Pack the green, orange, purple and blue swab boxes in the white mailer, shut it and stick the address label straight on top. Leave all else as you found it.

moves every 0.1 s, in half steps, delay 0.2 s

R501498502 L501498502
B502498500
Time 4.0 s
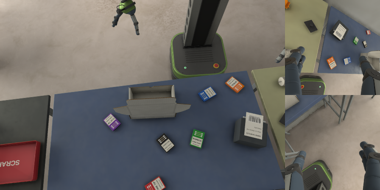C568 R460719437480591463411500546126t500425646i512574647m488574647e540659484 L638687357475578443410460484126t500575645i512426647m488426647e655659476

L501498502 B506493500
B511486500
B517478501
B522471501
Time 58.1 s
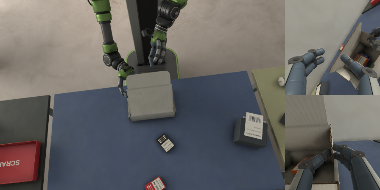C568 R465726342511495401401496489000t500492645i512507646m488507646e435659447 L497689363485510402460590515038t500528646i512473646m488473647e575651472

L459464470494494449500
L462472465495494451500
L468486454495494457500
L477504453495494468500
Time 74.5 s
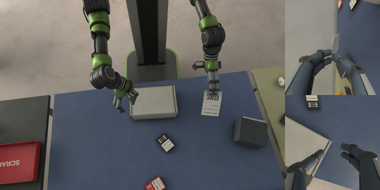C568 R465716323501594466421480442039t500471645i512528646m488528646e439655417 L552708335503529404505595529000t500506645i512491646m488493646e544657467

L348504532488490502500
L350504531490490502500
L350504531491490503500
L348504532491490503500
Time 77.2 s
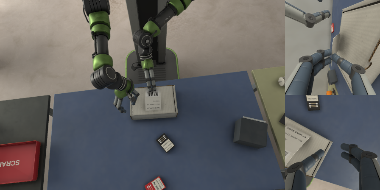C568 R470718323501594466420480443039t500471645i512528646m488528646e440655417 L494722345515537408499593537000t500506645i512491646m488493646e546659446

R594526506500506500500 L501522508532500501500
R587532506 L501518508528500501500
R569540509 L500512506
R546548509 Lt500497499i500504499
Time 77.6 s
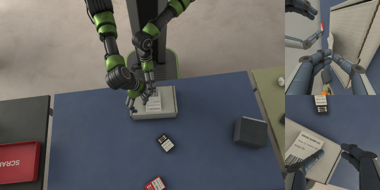C568 R482721324500594466419480445039t500471645i512528646m488528646e444654415 L494726346515550415499586551000t500506645i512491646m488493646e544659444

R526548508 Lt500499500i500501500m500502500
R513542506 Lt500501500i500499500m500499500
R506528504 Lt500502500i500498500m500497500
R501514504 Lt500503500i500496500m500496500
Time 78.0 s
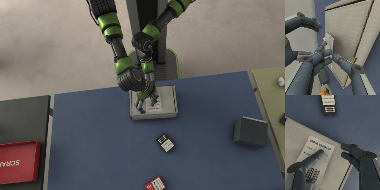C568 R488729324499594466419480445039t500471645i512528646m488528646e446654413 L494726347515554417499584554000t500506645i512491647m488492647e544659444

Rt500499501 Lt500504500i500495500m500495500
Rt500498501 Lt500509500i500494500m500494500
Lt500510499i500497500
Rt500496502 Lt500509499i500498500
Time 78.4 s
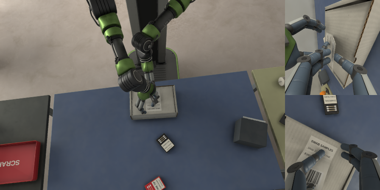C568 R489730325500594466419480445037t500473644i512528646m488528646e447653413 L494726347515554417499584554008t500512646i512486646m488487647e544659443

hold
Lm500499500
Rt500495502
Lt500499500
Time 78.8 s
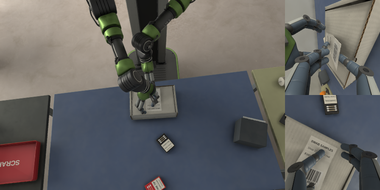C568 R489730325501594466419481445038t500473645i512528646m488528646e447653413 L494726346515553417499584554020t500521645i512484646m488484647e544659443

Lt500498500
Lt500497500
Rt500494501 Lt500497500
L499498504
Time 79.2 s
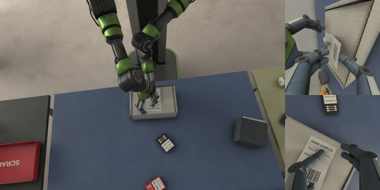C568 R489730325501594466419481445038t500473645i512528646m488528646e446653413 L494726347515553417499584554019t500520645i512484646m488484647e544659443

L500498513t500498500
Rt500493502 L499498528t500498500
L501496549
L504490569t500503500i500495500m500495500
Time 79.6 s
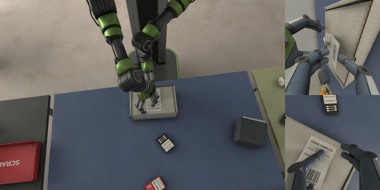C568 R489730325501594467419481445041t500470645i512528646m488528646e446653413 L494726348515553417499584554017t500518646i512484646m488484647e544659444

L523480581t500513499i500487500m500487500
Rt500498501 L547470587t500524498i500479500m500479500
Rt500499501 L574460586t500529497i500477500m500477500
R496508501t500501500 L590452578t500525497m500484500
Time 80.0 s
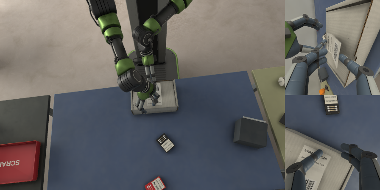C568 R489729325501594467419482445043t500467646i512528646m488528646e446653413 L498723361515553417499584554049t500535645i512469647m488469647e551659451

R495486504 L600448570t500517497
R493464511t500501500 L599448566
R494460530t500502500 L584454557500500500500t500503500
R496472548t500502500 L566462548t500498501
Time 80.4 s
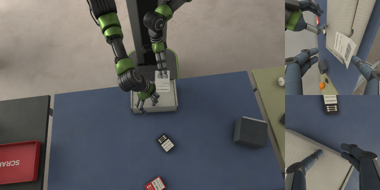C568 R488727325500594467419481445042t500468646i512528646m488528646e446654414 L513716372515554417499584555082t500556642i512457646m488458647e566655464

R496500548 L542476534t500495502
R497522533 Lt500493502
R497534516t500501499 L508496505t500493502
R499528504 Lt500493502
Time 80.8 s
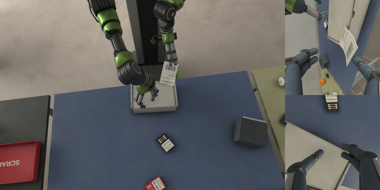C568 R488727332500594466419480445040t500470646i512528646m488528646e444656421 L520712377515554417499584554077t500551644i512457646m488457647e573652472

R500498506 Lt500494501
R499468515 Lt500495501
R498462541
R497476563 Lt500498500
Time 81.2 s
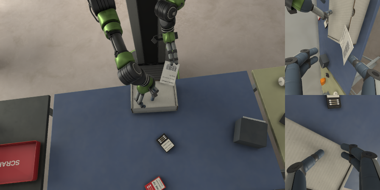C568 R488727332500594466419480445040t500471645i512528646m488528646e444656422 L520712376515554417499584555070t500544646i512457646m488457647e573651472

R498504558
R497524539
R497534520
R499532509 Lt500501499
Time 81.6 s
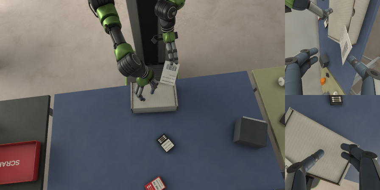C568 R488726341500594466419480445040t500471645i512528646m488528646e442658429 L520712377515554417499584554068t500542646i512457646m488457647e573651472

R499522504
hold
R499504503 Lt500501500
Lt500501500
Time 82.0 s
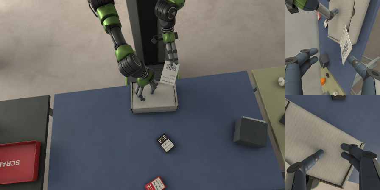C568 R488730341500594466419480445039t500471645i512528646m488528646e442658429 L520712376515554417499584554069t500543645i512457646m488457647e573651472

Rt500499501
Lt500501500
R497498503t500494501i500505500m500505500
R492476507497502499500t500484500i500513500m500513500
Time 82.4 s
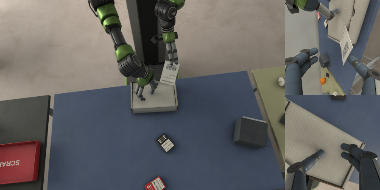C568 R488730342500594466419480445039t500472645i512528646m488528646e442658429 L520712377515554417499584554070t500544645i512457646m488457647e573651472

R482450515494502496500t500482500
R457430533488504490500t500489500i500508500m500508500 L499498503t500501501
R431424551481506482500t500498500
R411426566477508477500t500502500
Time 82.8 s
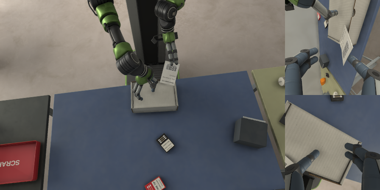C568 R484723344503593463417481447067t500455646i512540647m488540646e439659434 L520712376515554417499584554071t500545646i512457646m488457647e573651472

R405430571474508475500t500503500 Lt500499500
R413440566477508478500
R432452552481508482500
R457468533
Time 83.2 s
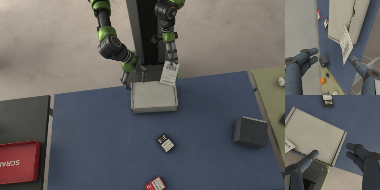C568 R471713353512587452414485452065t500458646i512540647m488540646e433659456 L520712377515554417499584554071t500545646i512457646m488457647e573651472

R478484516
hold
R497498503498500501500
hold
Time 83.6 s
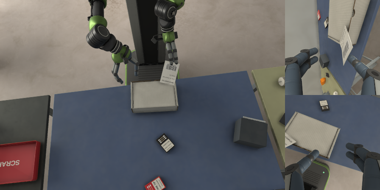C568 R466709357515584447412487455064t500458646i512540647m488540646e434657464 L520712377515554417499584554070t500544646i512457646m488457647e573651472

Lt500499499
R500500500502500499500t500504500i500496500m500496500 Lt500500499i500504500m500504500
R504504492509502495500t500512500i500488500m500488500 L500490500t500501500i500512500m500512500
R506508481517504489500t500512500i500488500m500488500 L501480496497498499500i500512500m500512500
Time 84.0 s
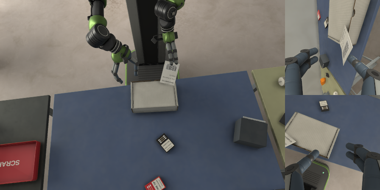C568 R466709357515584447412487455063t500459646i512540647m488540646e434657464 L520712377515554417499584554069t500544645i512458646m488458647e573651472

R510512469527506486500t500512500i500488500m500488500 L502464487495496498500i500512500m500512500
R513514461534506481500t500512500i500488500m500488500 L498450477490492497500i500512500m500512500
R514514457537508480500t500512500i500488500m500488500 L490444467486490497500i500512500m500512500
R512514457541508479500i500492500m500492500 L481442460483488495500i500512500m500513500
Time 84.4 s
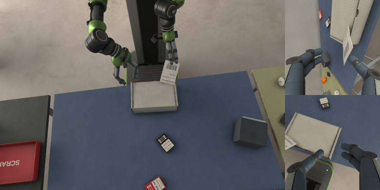C568 R468712353520589460410501457030t500476646i512523647m488523647e435659455 L520706374518551416498586552054t500545646i512474647m488474647e573652472

R513514459541508479500t500505498i500496499m500496499 L467450457480484492500i500512500m500513500
R513514461541508479500t500503500i500497500m500497500 L453462453478482491500t500498500i500500499m500500499
R512512462540508477500t500504499i500497499m500497499 L438478452476480492500t500494500i500499499m500499499
R510512462540508477500t500510497i500492498m500493498 L426492455474482492500t500493500i500498499m500499499
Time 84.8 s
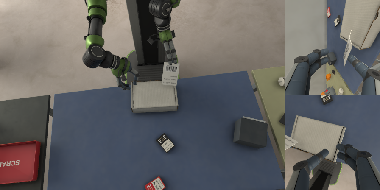C568 R470714346530593479409521463016t500483645i512517646m488517646e436659439 L515698367527541413498591542044t500544646i512483646m488484647e568655465

R510512464541508479500t500501500i500499500m500499500 L421502459474482492500t500492499i500503499m500503499
R511512466539508479500t500505498i500496499m500496499 L419510464476484492500t500493499i500504499m500505499
R509510473534508481500t500496502i500501501m500501501 L426512472478484493500t500494499i500505499m500505499
R507506478527506486500t500502500i500498500m500498500 L435514479481486494500t500495500i500505500m500505500
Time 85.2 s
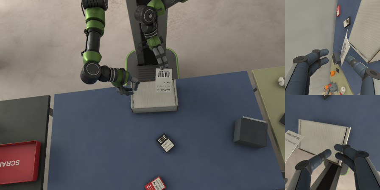C568 R472716341539592497411537473008t500488644i512513646m488513645e435657424 L505698360536529411498595530034t500536645i512484645m488485646e556659453

Rt500507497i500494498m500495498 L450514486486490497500t500496500i500505500m500504500
R502500495509502495500t500497501i500501501m500501501 L463514492490494497500t500496500i500504500m500504500
Rt500495502 L478514497t500496499i500504499m500504499
R503498501 L489512500t500496499i500504499m500504499
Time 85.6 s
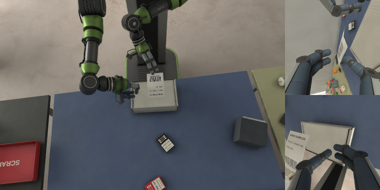C568 R473717339545589507413546480004t500489644i512511646m488511645e435655416 L495701357543519412500598521023t500530645i512490645m488491645e546659446

L497512503i500504500m500504500
Ri500501500 L499512503t500498500m500503500
L501510504t500498500i500503500m500503500
L501508504t500497500i500503500m500503500
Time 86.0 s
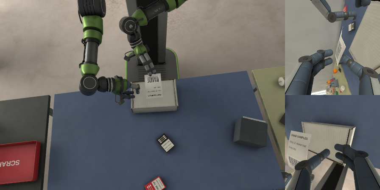C568 R473717339546589507413546480011t500485645i512513647m488514647e435655415 L494703357543519412500598521016t500527644i512494645m488495645e544659445

hold
Lt500498500i500502500m500502500
Lt500498500i500503500m500503499
Lt500498500
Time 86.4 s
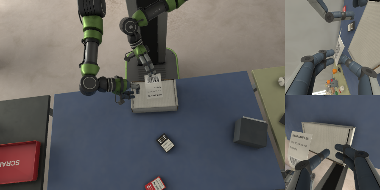C568 R473717338546589507413546480011t500485645i512514647m488514647e435655415 L494704357543519412500598521010t500524644i512496645m488497645e544659445

Lt500498500
Lt500498500i500502500m500502500
Lt500498500m500502500
Lt500498500i500502500m500502500
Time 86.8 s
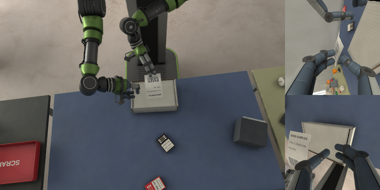C568 R473717338546589507413546480011t500485645i512514647m488514647e435655415 L494704357543519412500598521005t500522644i512499645m488500644e544659445

Lt500498500i500502500m500502500
Lt500498500m500502500
Lt500498500i500502500m500502500
Lt500498500i500502500m500502500
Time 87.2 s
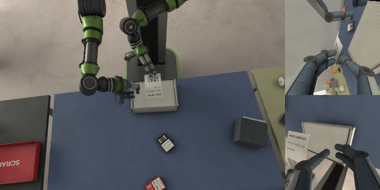C568 R473717338546589507413546480011t500485645i512514647m488514647e435655415 L494704357543519412500598521001t500520644i512501645m488502644e544659445

L501504502501500502500m500502500
L502528499508500504500t500498500i500502500
L505554496515502507500t500499500m500501500
L504572494522502507500t500500501i500501500m500500501
